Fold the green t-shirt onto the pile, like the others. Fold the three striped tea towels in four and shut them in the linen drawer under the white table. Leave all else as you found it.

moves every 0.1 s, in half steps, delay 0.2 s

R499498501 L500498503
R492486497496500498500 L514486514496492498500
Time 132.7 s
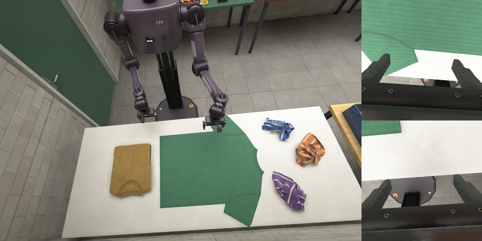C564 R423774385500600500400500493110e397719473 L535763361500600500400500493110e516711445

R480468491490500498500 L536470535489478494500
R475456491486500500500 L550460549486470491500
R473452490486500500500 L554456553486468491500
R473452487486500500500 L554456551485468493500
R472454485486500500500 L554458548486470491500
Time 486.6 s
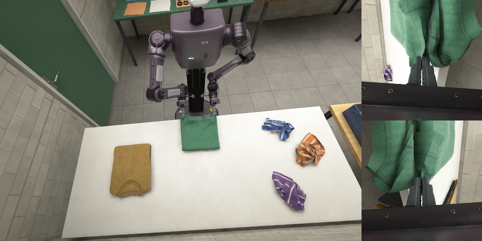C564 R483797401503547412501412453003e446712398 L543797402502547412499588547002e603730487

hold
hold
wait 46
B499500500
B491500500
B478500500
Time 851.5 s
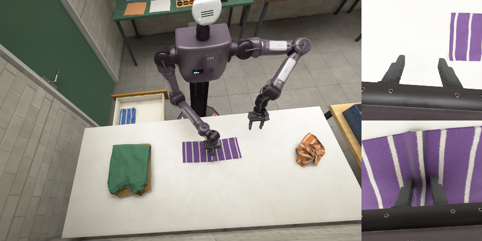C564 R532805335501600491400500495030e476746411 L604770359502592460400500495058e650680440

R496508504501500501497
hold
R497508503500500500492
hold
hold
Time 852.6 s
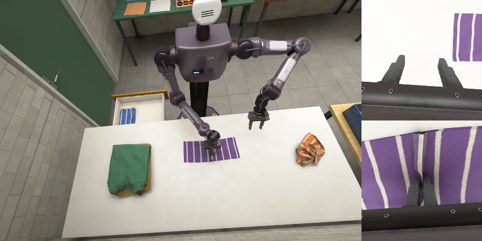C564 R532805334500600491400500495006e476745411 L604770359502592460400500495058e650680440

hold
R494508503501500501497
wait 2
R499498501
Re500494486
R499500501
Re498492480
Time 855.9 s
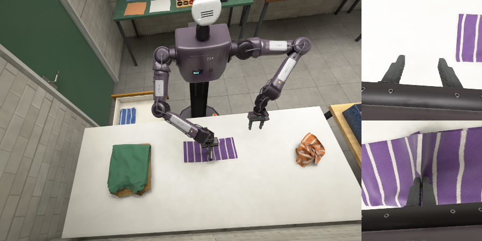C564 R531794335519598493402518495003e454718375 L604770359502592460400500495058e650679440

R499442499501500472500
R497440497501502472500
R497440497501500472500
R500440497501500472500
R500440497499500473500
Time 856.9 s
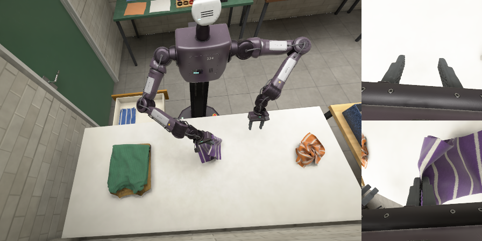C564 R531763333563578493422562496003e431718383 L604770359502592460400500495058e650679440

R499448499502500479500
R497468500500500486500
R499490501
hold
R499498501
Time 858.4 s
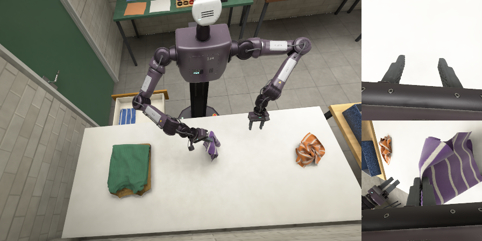C564 R526750334575566493434575497003e423717387 L604770359502592460400500495058e650679440

R456482517
R487494504
R501500499
hold
hold
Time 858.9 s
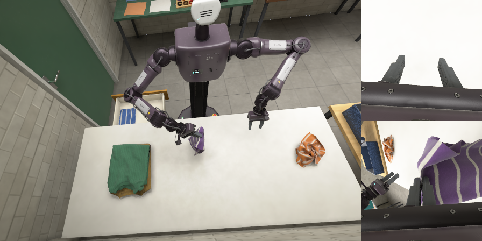C564 R513745338576564490436577497003e410714398 L604770359502592460400500495058e650679440

hold
R496498504
R496498504
hold
R500498503
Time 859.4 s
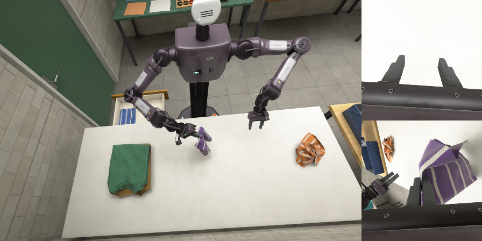C564 R513745339576564490436577497003e410714398 L604770359502592460400500495058e650679440

hold
hold
hold
R499498501 B496496500
B491489500
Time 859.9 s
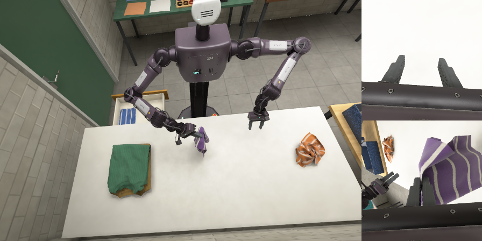C564 R513745339576564490436577497003e410714398 L604770359502592460400500495058e650679440

B485482500
B479476500
B473470499
R496498504499500499500 B468464499
B464460499
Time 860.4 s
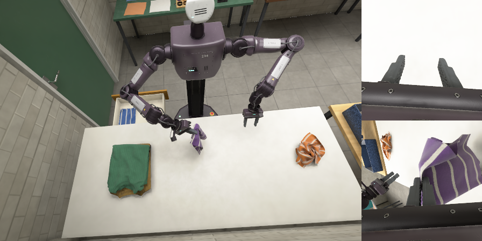C564 R504745346576564490436576497003e402714405 L595770367502592460400500495058e642679446

B462456500
B459453499
B457451499
B456450499
B456449500
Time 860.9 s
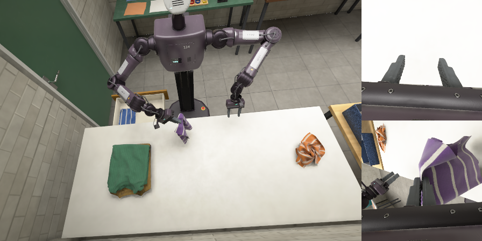C564 R479745366576564490436577497003e378714424 L569770386502592460400500496058e618679465

B456450499
B458452499
B461455499
B464459500
B468464500
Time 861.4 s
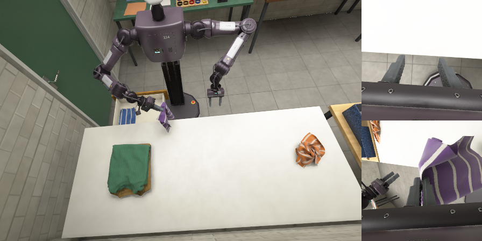C564 R449745389577563489436577497003e349714448 L540770410502592460400500496058e589679487

B472468500
B477474499
B483480499
B489487500
B494494500
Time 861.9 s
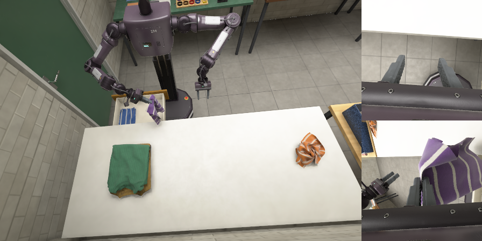C564 R430745404577563489436577497003e329714464 L521770424502592460400500496058e569679503

hold
hold
hold
hold
hold
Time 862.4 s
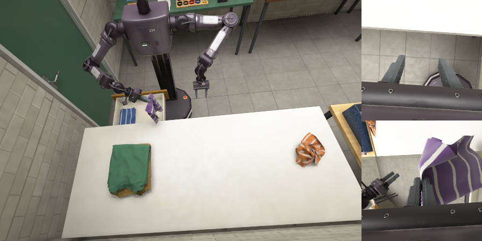C564 R428745406576564489436577497003e325714467 L519770426501592460400500496058e565679506

hold
hold
hold
hold
hold
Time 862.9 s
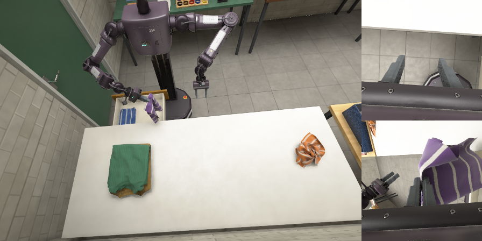C564 R428745406576564489436577497003e325714467 L519770426501592460400500496058e566679506

hold
hold
hold
hold
hold
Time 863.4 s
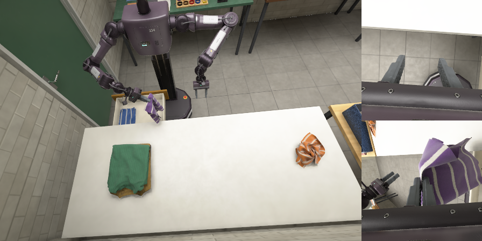C564 R428745406576564489436577497003e325714467 L519770426501592460400500496058e566679506

hold
hold
hold
hold
hold
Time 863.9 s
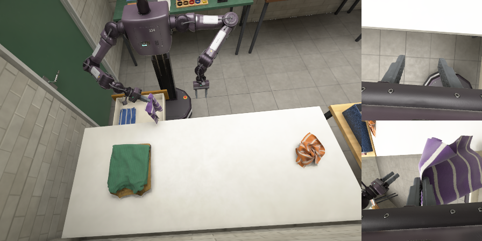C564 R428745406576564489436577497003e325714467 L519770426501592460400500496058e566679506

hold
hold
hold
hold
hold
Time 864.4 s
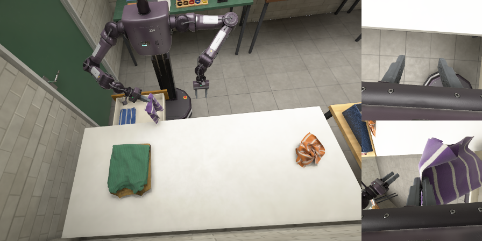C564 R428745406576564489436577497003e325714467 L519770426501592460400500496058e566679506

hold
hold
hold
hold
hold
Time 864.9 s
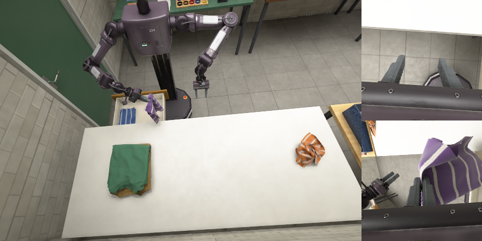C564 R428745406576564489436577497003e325714467 L519770426501592460400500496058e566679506

hold
hold
hold
hold
R473516529500500503500
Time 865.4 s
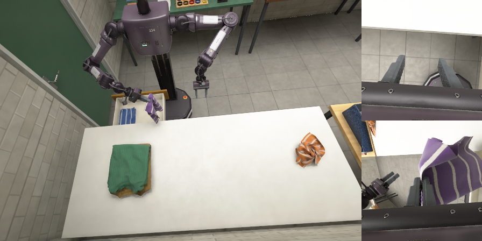C564 R428745406576564489436577497003e325714467 L519770426501592460400500496058e566679506

R445534555500500508500
R435538565500500508500
R441540560500498508500
R458556540500498511500
R476570518498500516500
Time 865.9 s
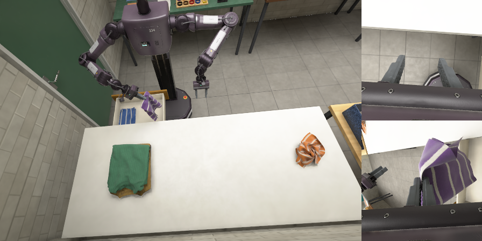C564 R417752417573568489431573497003e317711477 L519770426501592460400500496058e566679506

R483578508498500518500
R486576508501500518500
R497564506501500516500
R508554503501498513500
R516550502503498511500
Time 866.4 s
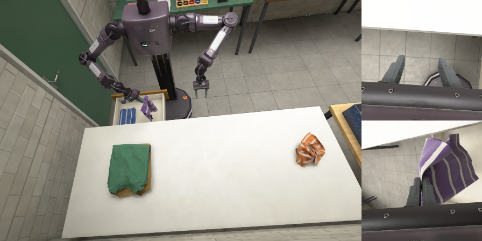C564 R411772422562578490421562497003e316711482 L519770426501592460400500496058e566679506

R518548502503498511500
R525530501503498509500
R534512501
R538506502500500503500
R540504504
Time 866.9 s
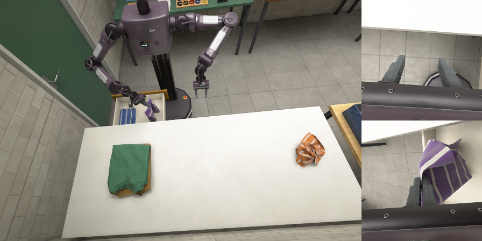C564 R417784421555584493416554496003e323719477 L519770426502592460400500496058e566679506

R538502502501498501500
R535504502
R521502502
hold
hold
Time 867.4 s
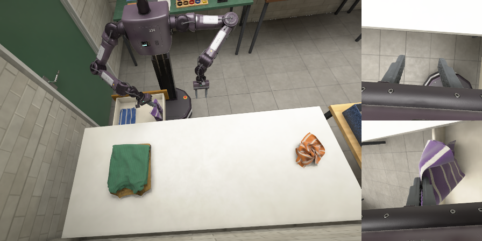C564 R428785422553584494415553496003e331725471 L519770426501592460400500496058e566679506

R497498503
hold
hold
R500500500
hold
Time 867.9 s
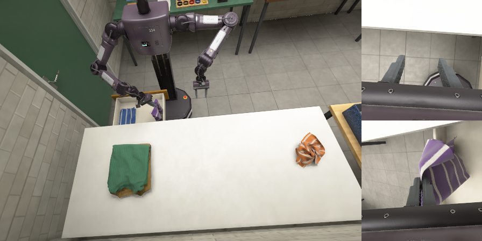C564 R428785422553584494416553496003e332725471 L519770426501592460400500496058e566679506

hold
R499498501
hold
hold
hold
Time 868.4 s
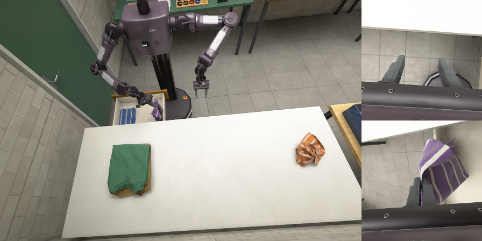C564 R428785421554584494416553496003e332725471 L519770426501592460400500496058e566679506

R499510501500500503500
R499520501500500506500
R501522501500500506500
R497522500498500504500
R482520501500500503500
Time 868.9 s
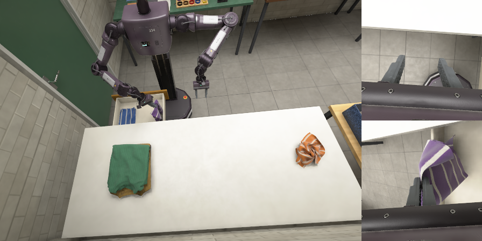C564 R428788421551586494414551496003e333726470 L519770426501592460400500496058e566679506

R466516502503500503500
R460514499503498500500
R459516501504498499500e483486502
R456518500503498500500
R453520498
